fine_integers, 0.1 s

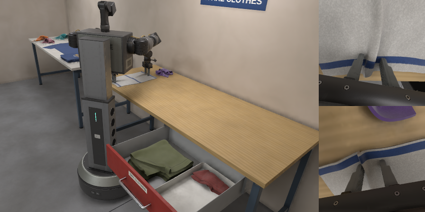R 638 -130 191, 0 0 -100, -58 -81 0, 35. L 337 88 191, 1 0 -100, -75 -67 0, 36. Base. Camera -1560 -824 968, 87 22 -44, 26 -96 4
63824,-12964,19141,-29900,9578,-37,3546,33718,8801,19142,-28661,12820,-79,3552,0,0,0

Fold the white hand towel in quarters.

63957,-12964,18617,-29923,9590,75,3121,33827,8903,18629,-28659,12818,-70,3121,14,0,-3
